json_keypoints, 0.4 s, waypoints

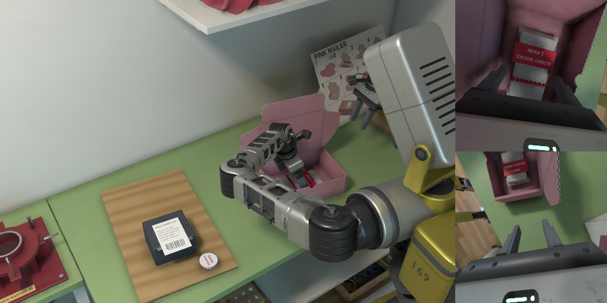R 539 -217 188, 0 31 -95, 100 0 0, 44. L 513 15 50, -1 -33 -94, -100 3 0, 96. Base. Camera -439 636 1060, 72 -29 -63, -39 -92 -2
{"right": {"points": [539.4, -254.2, 301.6, 507.1, -216.6, 187.7, 571.3, -216.5, 187.6]}, "left": {"points": [514.8, 54.6, 163.5, 455.6, 16.9, 50.3, 571.4, 13.3, 50.1]}, "base": [0.0, 0.0, 0.000]}

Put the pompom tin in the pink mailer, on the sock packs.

{"right": {"points": [539.7, -254.3, 302.0, 507.5, -216.6, 188.1, 571.7, -216.5, 188.0]}, "left": {"points": [497.3, 90.5, 239.2, 448.0, 52.8, 125.8, 543.8, 50.1, 125.6]}, "base": [0.5, 0.0, 0.000]}
